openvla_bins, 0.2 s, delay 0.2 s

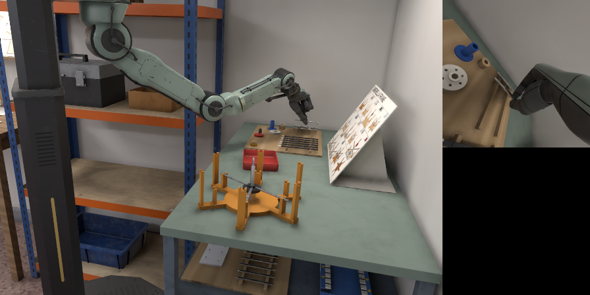R 371 -122 1618, 44 86 26, 33 -43 84, 0, tips 19 46 148, 22 66 150, 8 54 76, -13 51 68. Base. Camera 470, 3 -95 -32

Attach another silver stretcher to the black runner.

118 127 88 142 139 150 0 128 128 128 128 128 128 128 128 128 128 128 128 128 128 128
